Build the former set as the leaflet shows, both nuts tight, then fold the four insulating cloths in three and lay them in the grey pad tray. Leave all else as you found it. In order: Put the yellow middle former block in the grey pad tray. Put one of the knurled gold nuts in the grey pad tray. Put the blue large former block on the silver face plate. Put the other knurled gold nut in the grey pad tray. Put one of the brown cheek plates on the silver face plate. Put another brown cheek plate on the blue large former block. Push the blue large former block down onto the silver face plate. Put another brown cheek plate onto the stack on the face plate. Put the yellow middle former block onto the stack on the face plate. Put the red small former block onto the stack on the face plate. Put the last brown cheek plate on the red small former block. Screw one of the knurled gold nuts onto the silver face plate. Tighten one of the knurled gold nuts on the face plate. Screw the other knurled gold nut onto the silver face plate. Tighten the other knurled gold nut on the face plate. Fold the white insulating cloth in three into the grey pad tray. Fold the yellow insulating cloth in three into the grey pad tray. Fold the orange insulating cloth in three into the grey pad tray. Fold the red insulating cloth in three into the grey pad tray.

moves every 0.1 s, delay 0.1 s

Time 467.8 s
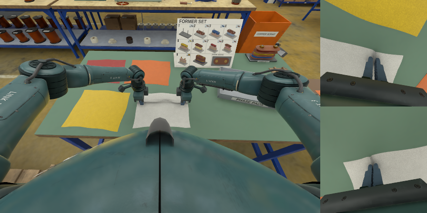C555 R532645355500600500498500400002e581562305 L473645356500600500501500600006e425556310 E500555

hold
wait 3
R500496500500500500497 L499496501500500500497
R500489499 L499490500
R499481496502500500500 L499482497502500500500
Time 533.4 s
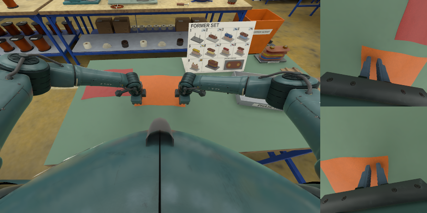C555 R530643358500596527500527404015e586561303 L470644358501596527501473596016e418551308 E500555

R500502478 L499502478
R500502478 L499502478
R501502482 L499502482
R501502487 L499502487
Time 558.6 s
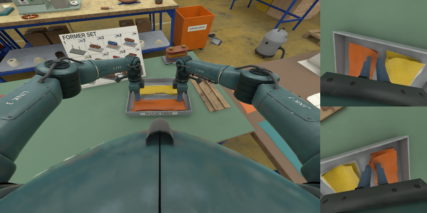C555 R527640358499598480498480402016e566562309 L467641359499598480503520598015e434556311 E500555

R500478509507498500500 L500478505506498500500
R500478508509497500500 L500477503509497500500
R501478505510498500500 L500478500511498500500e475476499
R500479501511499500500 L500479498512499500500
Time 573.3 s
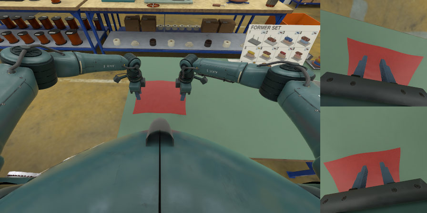C555 R530634358500600500497500400038e581558306 L470635360500600500503500600039e423548310 E500555

R500523500 L500523500
R500518500 L500518500
R500513500 L500512500
R500506500 L500506501
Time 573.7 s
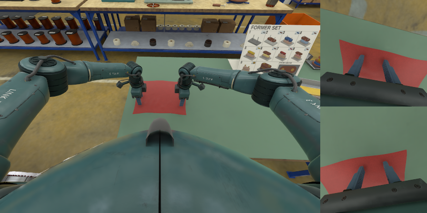C555 R530643358500600500496500400051e578562306 L471644360500600500504500600050e427554310 E500555

L500503500
hold
hold
R501503500500500500497 L500503500500500500497
R501503500500500500496 L500503500500500500496
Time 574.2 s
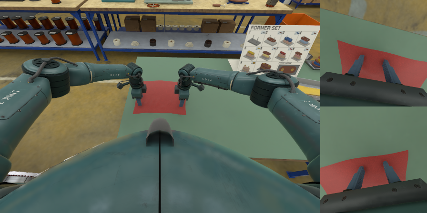C555 R530645358500600500496500400051e577563306 L470645360500600500504500600051e427555310 E500555

R501503500500500500508
R501503500500500500497 L500503500500500500497
hold
L500503500500500500497
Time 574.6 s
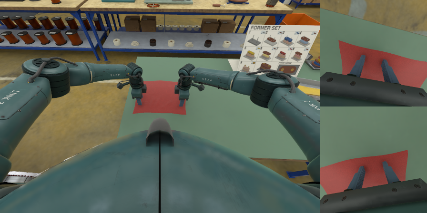C555 R530645358500600500496500400048e577563306 L470645360500600500504500600045e427555310 E500555

R501503500500500500508
L500503501500500500497
hold
R501503500500500499508 L500503500500500500497
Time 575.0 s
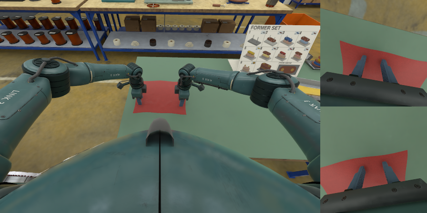C555 R530645358499600500496500400047e577563306 L470645360500600500504500600039e428555310 E500555

hold
R501503500500500500508 L500503500500500500497
hold
R501503500500500500508 L500503500500500500497
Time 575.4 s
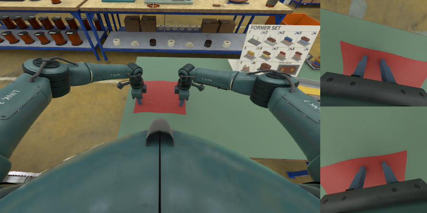C555 R530645358500600500496500400044e577563306 L470645360500600500504500600034e428555310 E500555

hold
R501503500500500500508 L500503501500500500497
hold
R501503501500500500508 L500503500500500500497
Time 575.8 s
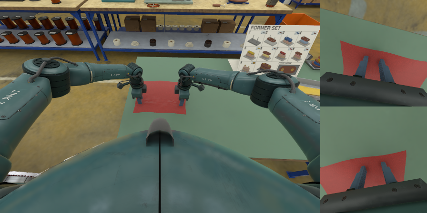C555 R530645358500600500496500400041e578563306 L470645360500600500504500600029e428555310 E500555

hold
R501503500500500499508 L500503500500500499497
hold
R500503500500500500508 L500503501500500500497
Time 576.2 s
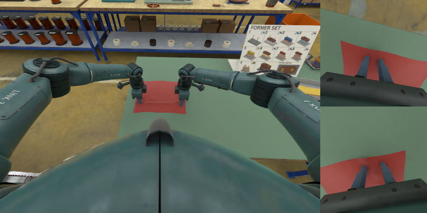C555 R530645358500600500496500400037e577563306 L470645360500600500504500600024e427555310 E500555

hold
R501503501500500500508 L500503501500500500497
hold
R501503500500500500508 L500503500500500500497
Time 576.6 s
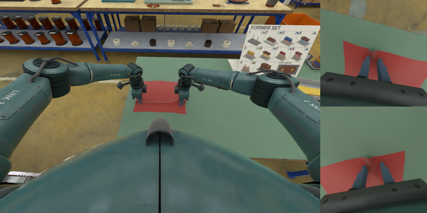C555 R530645358500600500496500400034e577563306 L470645360500600500504500600019e428555310 E500555

hold
R501503500500500500508 L500503501500500500497
hold
R501503501500500500508 L499503501500500500497
